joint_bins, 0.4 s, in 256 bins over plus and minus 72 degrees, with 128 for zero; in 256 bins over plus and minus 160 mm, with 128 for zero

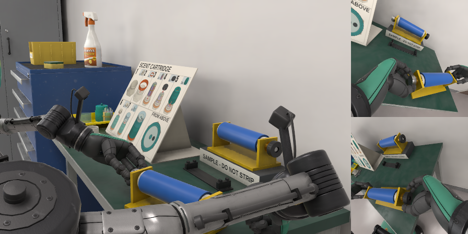R joints 5 66 13 83 119 -77 10, 464 -406 59, -23 85 -47, 93 5 -36, 44, tips 14 17 125, 24 76 126, 6 76 125, -10 41 60, -22 40 54. L joints 59 27 -74 117 16 -50 120, 455 -157 59, -4 -87 -50, -98 -5 17, 24, tips 15 -26 124, 22 -65 126, 3 -64 125, -12 -58 122, -27 -60 109. Torso joints 149. Base. Camera 4 -769 342, 67 72 -20, 73 -68 0

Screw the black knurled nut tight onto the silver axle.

126 86 154 130 136 129 59 116 128 128 128 128 128 128 128 127 128 128 128 129 128 127 130 128 128 128 128 128 128 128 23 127 127 128 128 128 128 128 128 128 128 128 128 128 128 128 128 128 128 128
